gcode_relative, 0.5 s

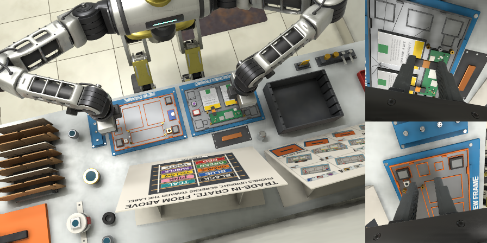R 344 -237 77, 0 0 -100, -100 0 0, 26. L 363 181 51, 0 0 -100, 100 -1 0, 33. Base. Camera 668 -67 989, -29 5 -96, 25 97 -2

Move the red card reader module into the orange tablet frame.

T1 G91 G1 X2.3 Y95.8 Z-5.4
T2 G91 G1 X-1.3 Y28.6 Z26.5 A0.0 B0.0 C0.0 S29.2
